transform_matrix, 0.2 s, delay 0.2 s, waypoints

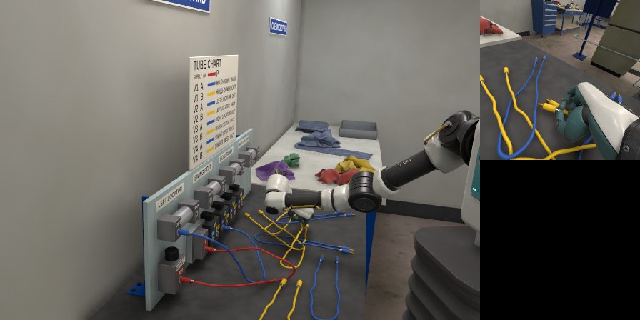R 280 -687 875, -2 -44 -90, -100 5 0, 0, tips 17 42 107, 18 58 108, 7 45 62, -10 43 55, -22 42 51. Base. Camera 633 764 1510, -8 -96 -26, -100 7 3
matrix: -0.040 -0.999 -0.022 0.280 -0.898 0.045 -0.438 -0.687 0.439 0.003 -0.899 0.875; gripper: 0.000; thumb: 0.017 0.042 0.107; index: 0.018 0.058 0.108; middle: 0.007 0.045 0.062; ring: -0.010 0.043 0.055; little: -0.022 0.042 0.051
base: 0.000 0.000 0.000

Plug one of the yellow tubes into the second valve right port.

matrix: 0.111 -0.987 0.117 0.315 -0.882 -0.152 -0.446 -0.678 0.458 -0.054 -0.888 0.879; thumb: 0.019 0.054 0.098; index: 0.020 0.046 0.101; ring: -0.010 0.042 0.056; little: -0.021 0.041 0.051
base: 0.000 0.000 0.001
